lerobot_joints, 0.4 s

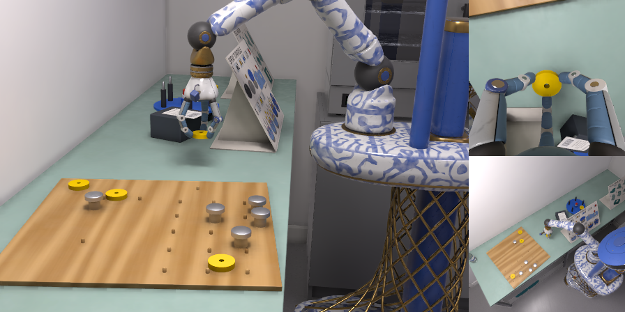R joints -30 36 -5 86 4 58 55, 525 239 103, 0 1 -100, 86 -51 -1, 43, tips 0 -29 146, 26 15 146, -25 14 146. Torso joints 583. Base. Camera 261 1699 530, 11 -94 -32, -99 -12 2
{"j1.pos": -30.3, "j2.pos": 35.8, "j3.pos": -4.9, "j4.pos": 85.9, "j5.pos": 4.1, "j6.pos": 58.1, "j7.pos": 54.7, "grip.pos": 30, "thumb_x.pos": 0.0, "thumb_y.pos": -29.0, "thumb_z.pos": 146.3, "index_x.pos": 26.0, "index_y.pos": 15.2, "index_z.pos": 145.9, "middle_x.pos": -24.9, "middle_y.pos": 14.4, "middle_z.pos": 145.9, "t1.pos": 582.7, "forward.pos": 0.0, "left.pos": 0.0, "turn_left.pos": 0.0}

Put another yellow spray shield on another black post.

{"j1.pos": -20.3, "j2.pos": 36.4, "j3.pos": -5.9, "j4.pos": 80.8, "j5.pos": 4.5, "j6.pos": 62.7, "j7.pos": 44.1, "grip.pos": 19, "thumb_x.pos": 0.0, "thumb_y.pos": -21.5, "thumb_z.pos": 143.5, "index_x.pos": 17.8, "index_y.pos": 9.7, "index_z.pos": 143.0, "middle_x.pos": -18.2, "middle_y.pos": 10.6, "middle_z.pos": 143.6, "t1.pos": 582.7, "forward.pos": 0.0, "left.pos": 0.1, "turn_left.pos": 0.0}
